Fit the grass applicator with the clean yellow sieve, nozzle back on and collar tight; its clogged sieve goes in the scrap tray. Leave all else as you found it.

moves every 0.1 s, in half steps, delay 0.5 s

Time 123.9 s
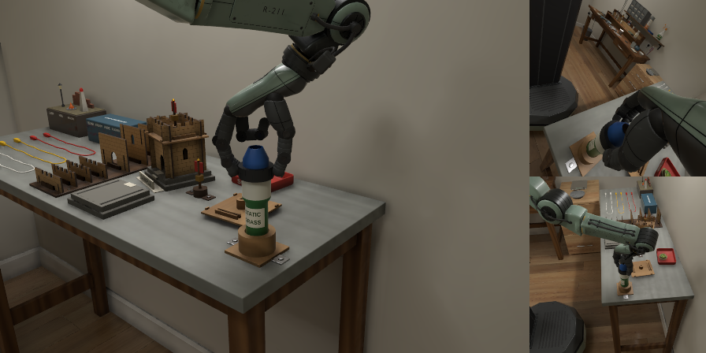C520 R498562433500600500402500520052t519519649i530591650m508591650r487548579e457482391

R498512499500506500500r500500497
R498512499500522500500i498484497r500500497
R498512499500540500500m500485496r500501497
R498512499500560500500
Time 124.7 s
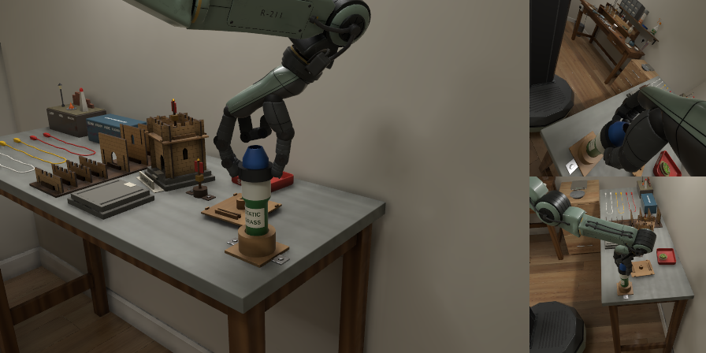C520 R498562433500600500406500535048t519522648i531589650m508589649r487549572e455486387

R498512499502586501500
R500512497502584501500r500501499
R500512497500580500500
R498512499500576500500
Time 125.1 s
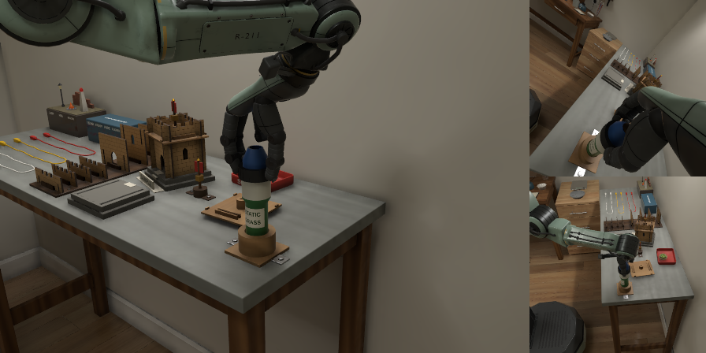C520 R498562433501600500443501582048t519522648i531589650m508589649r487550569e441501376

R498512499500572500500
R498512499498568499500
R498512499498564499500
R498512499501562498500
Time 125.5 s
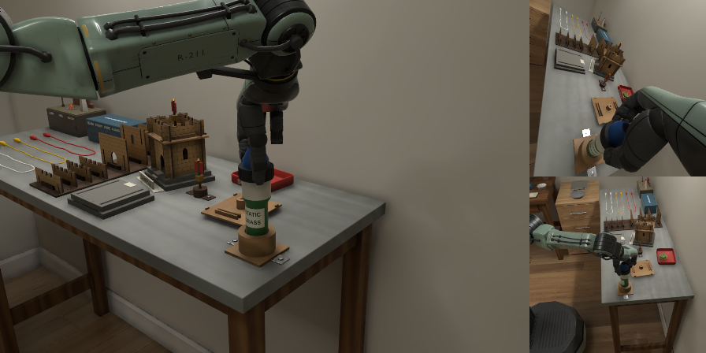C520 R498562433500600500494500600048t519522648i531589650m508589649r487551568e428509369

R498512499500560500500
R500514497498556499500
R500514497498556499500
R498514499500556500500
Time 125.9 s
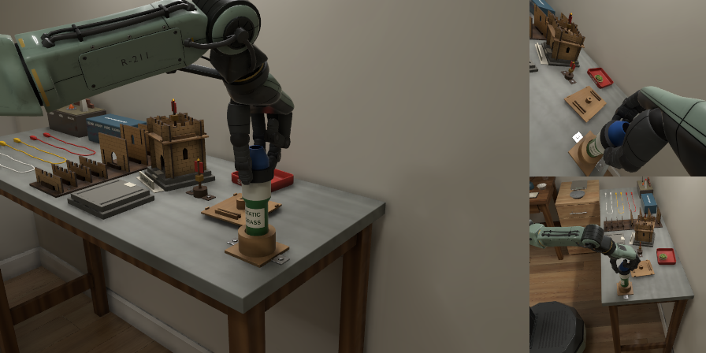C520 R498562433500600500551500586048t519522648i531589650m508589649r487551567e412515364

R498516499500558500500
R498516496497558500500
R498516496497558500500
R498518499499560502500
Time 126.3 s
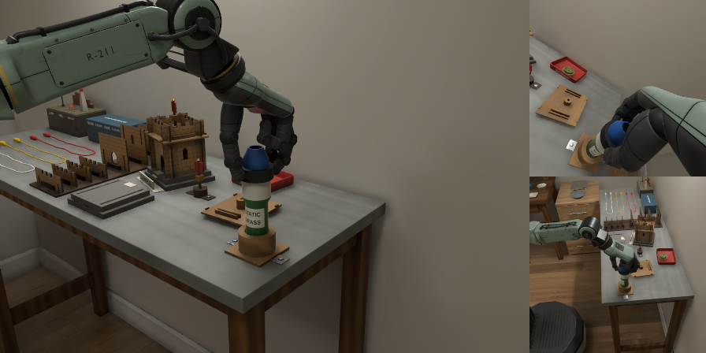C520 R498562433500600500583500556048t519522648i531589650m508589649r487551567e405516364

R498518499499564502500
R498520496497568500500
R498520496497566500500
R497520498496556502500
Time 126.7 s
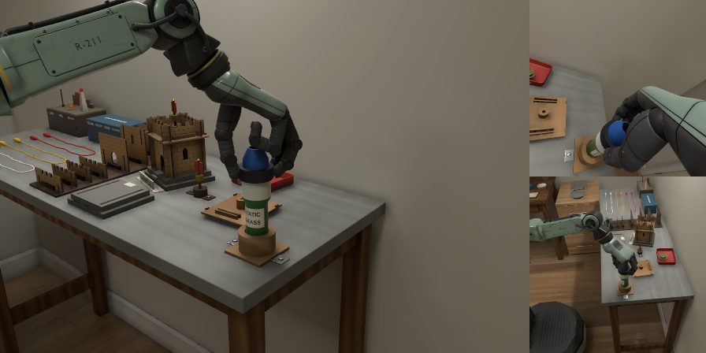C520 R498562433501600501599499516048t519522648i531589650m508589649r487551567e405516367

R498520499498548503500
R498520496499546502500
R498520496499544502500
R498520496498544503500
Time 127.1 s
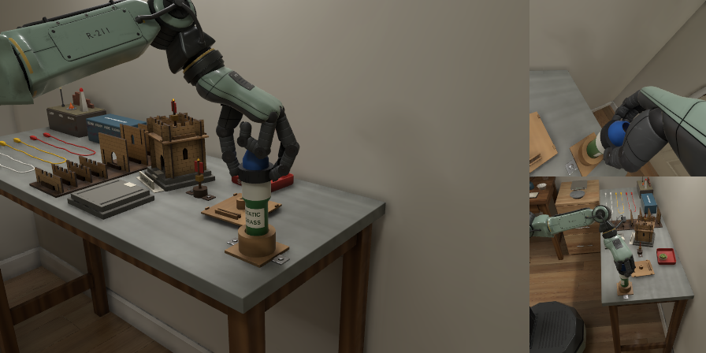C520 R498563433501600501596499473048t519522648i531589650m508589649r487551567e408514373

R497520498498544503500
R497520498498544503500
R498520496498544503500
R498520496498546503500
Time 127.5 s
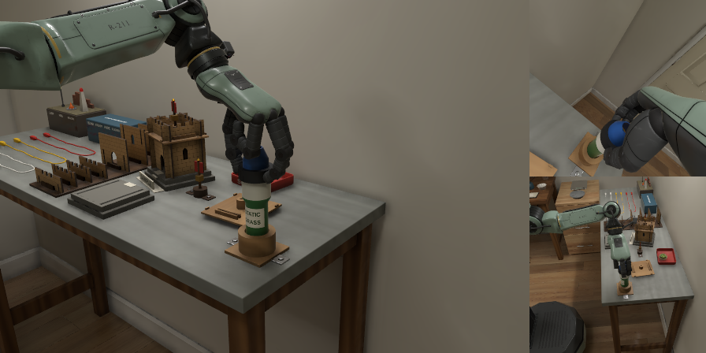C520 R498563433501600501577500437048t519522648i531589650m508589649r487551567e415510383

R497520498498540503500
R497520498498522503500
hold
hold
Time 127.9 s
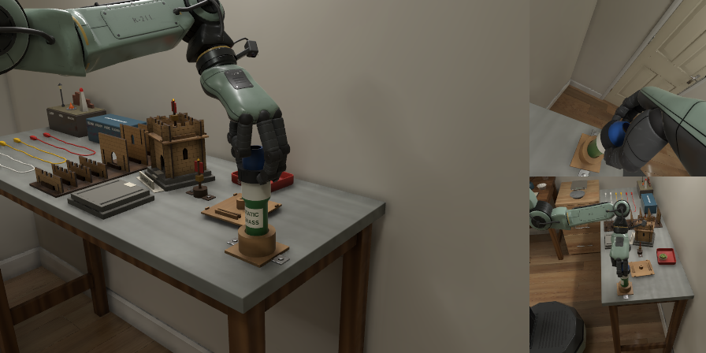C520 R498563433501600501553500415048t518522648i531589650m508589649r487551567e422504391

R498508499t503521497i499490499m500490498
R498498499t500505500i500498500m500497500
R500498500500502500500t499500500i500501500m500501500
Rt499500500
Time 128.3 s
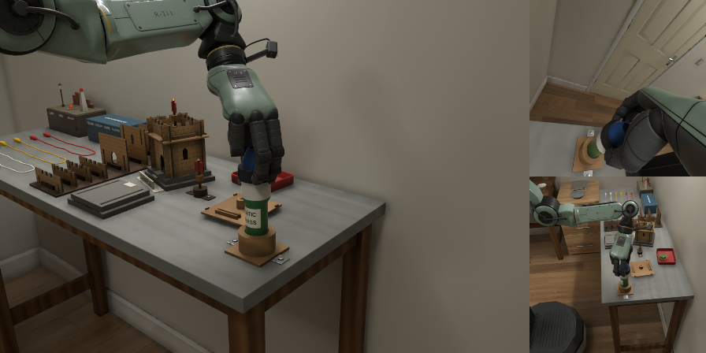C520 R498563433501600500537500407048t518522648i531589650m508589649r487551567e426501395

R498500499t500500499i500501500
Rt500500499m500501500
Rt500497500i500504500m500503500
R500498500t501493500i499508500m500508500r500498504
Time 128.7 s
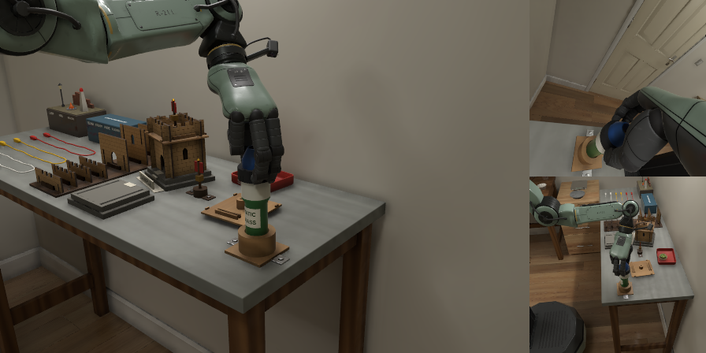C520 R498562433500600500536500407051t518520649i531590650m508590650r487551567e426501395

R500492500500492500500t502490501i499511500m500510500r500497507
R500486500500484500500t502491500i500510500m500510500r500497508
R500476500500476500500t501495500i500506500m500506500r500499507
R498470499500470500500i500502500r500500505
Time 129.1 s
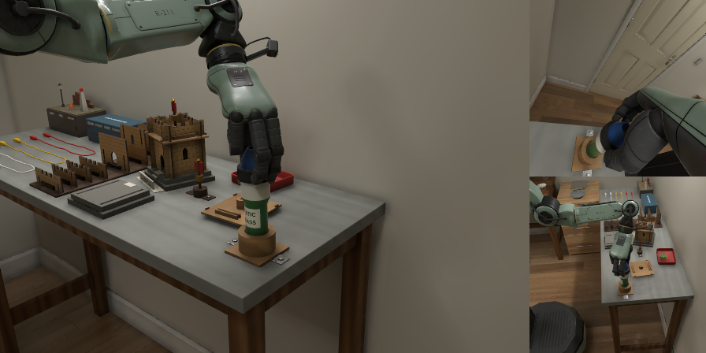C520 R498562433500600500536500407054t517519648i531592650m508592650r487551567e426501395

R498470499500474500500r500500504
R498472499501480498500r500500502
R493458495504484491500
R484442488509486484500
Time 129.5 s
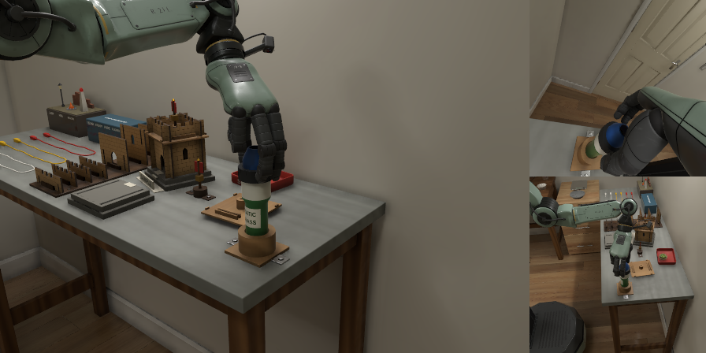C520 R498560433500600500544500410074t519509649i531603650m508603650r487548575e425502394

R475434483512484479500
R472436478514482476500
R468436475513482475500
R467436474513482475500
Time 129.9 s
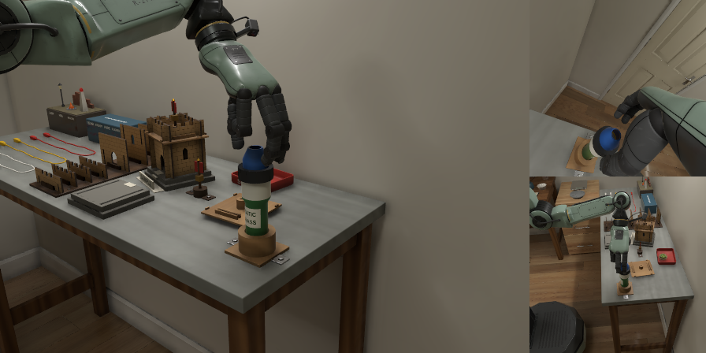C520 R497551433503600502561500421076t519508648i531604650m508604650r487548579e419507388

R472444478511486481500
R477458484508492489500
R489478492503496495500
hold
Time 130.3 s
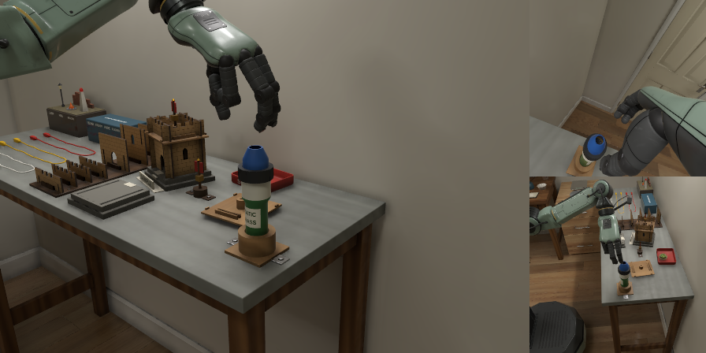C520 R492536429519597513571496429076t519508648i531604650m508604650r487548579e408513376

hold
hold
hold
hold
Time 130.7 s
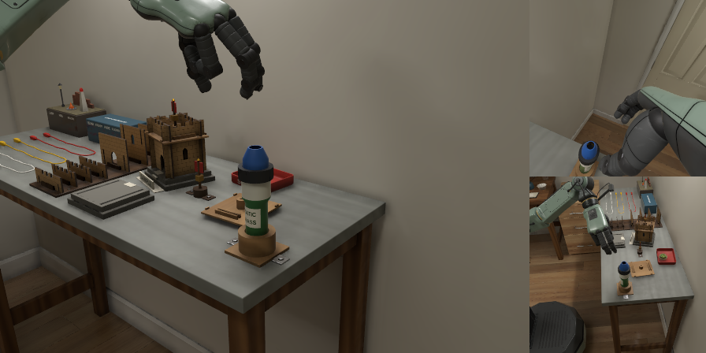C520 R487526426528594521575492435076t519508648i531604650m508604650r487548579e401516368

hold
hold
R500500500
hold
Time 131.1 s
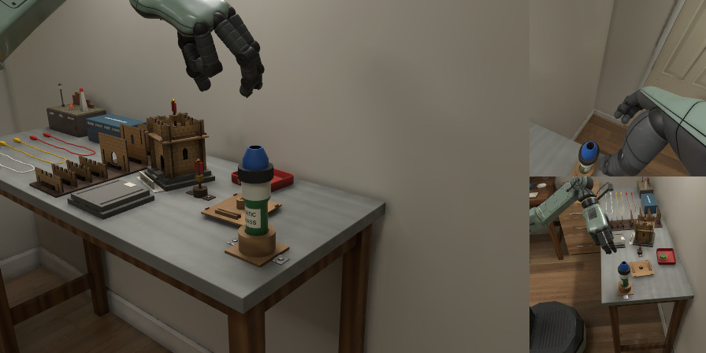C520 R487527426527594521575492435076t519508648i531604650m508604650r487548579e401516369

hold
hold
hold
hold
hold
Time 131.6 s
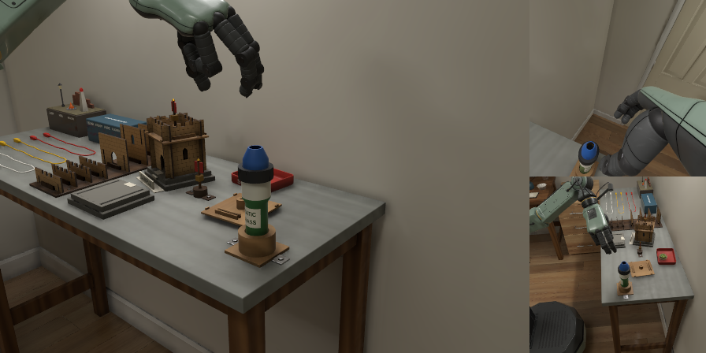C520 R487527426527594521575492435076t519508648i531604650m508604650r487548579e401516369

hold
hold
hold
hold
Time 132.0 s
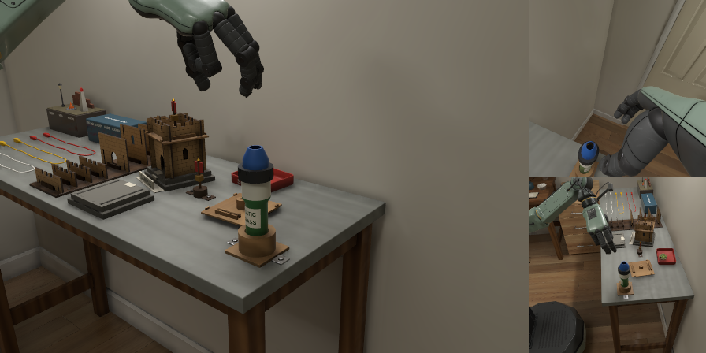C520 R487527426527594521575492435076t519508648i531604650m508604650r487548579e401516369

hold
hold
hold
hold
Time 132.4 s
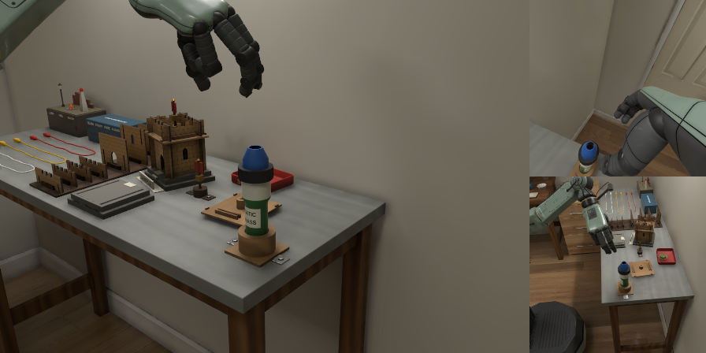C520 R487527426527594521575492435076t519508648i531604650m508604650r487548579e401516369

done
